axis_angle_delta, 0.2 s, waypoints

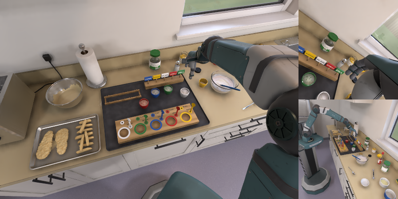R 528 403 246, 0 0 -100, 78 63 0, 67, tips 15 6 125, 24 88 125, 6 88 126. Base. Head 40 55. Camera -4 220 738, 44 37 -82, 64 -77 0

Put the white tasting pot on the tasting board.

position: 3.2 0.1 -3.3; rotation: 0.18 -0.19 -0.97 1.8; thumb: 0.0 -0.1 0.0; index: 0.0 0.0 0.0; middle: 0.0 0.0 0.0
base: 0.0 0.0 0.0
head: -0.2 -0.1
